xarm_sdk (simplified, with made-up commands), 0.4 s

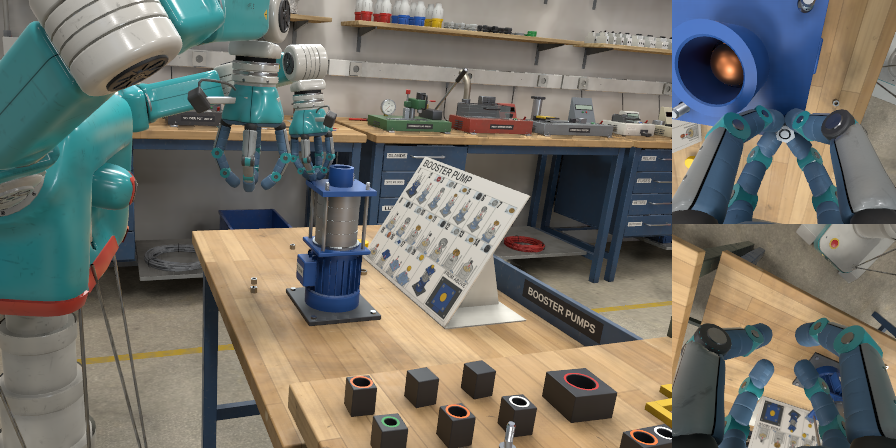R 360 -220 327, -1 0 -100, 11 99 0, 28, tips 0 -21 123, 21 0 123, 0 21 123, -20 0 123. L 489 133 268, 13 -9 -99, -43 -90 3, 8, tips 0 11 123, 9 0 123, 0 -11 123, -12 0 122. Base. Camera 349 -1027 498, 16 95 -27, 99 -14 7
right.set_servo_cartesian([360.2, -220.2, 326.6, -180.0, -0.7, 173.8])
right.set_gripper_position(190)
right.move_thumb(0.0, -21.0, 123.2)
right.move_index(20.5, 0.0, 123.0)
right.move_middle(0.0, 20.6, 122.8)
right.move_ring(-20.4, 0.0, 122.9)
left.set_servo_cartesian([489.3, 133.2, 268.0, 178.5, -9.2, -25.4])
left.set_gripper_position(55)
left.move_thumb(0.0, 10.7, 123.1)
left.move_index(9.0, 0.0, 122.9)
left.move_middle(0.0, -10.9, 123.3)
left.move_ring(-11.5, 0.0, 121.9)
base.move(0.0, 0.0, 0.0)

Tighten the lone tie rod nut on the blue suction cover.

right.set_servo_cartesian([359.7, -219.9, 326.9, -180.0, -0.6, 173.8])
right.set_gripper_position(191)
right.move_thumb(0.0, -21.2, 123.0)
right.move_index(21.2, 0.0, 122.8)
right.move_middle(0.0, 20.9, 122.9)
right.move_ring(-21.1, 0.0, 122.7)
left.set_servo_cartesian([487.2, 134.0, 268.3, 186.6, -6.5, -81.9])
left.set_gripper_position(0)
left.move_thumb(-1.0, -8.1, 111.2)
left.move_index(-13.3, 1.0, 106.7)
left.move_middle(-2.0, 14.2, 106.3)
left.move_ring(12.5, 1.0, 105.9)
base.move(-0.2, 0.0, 0.0)
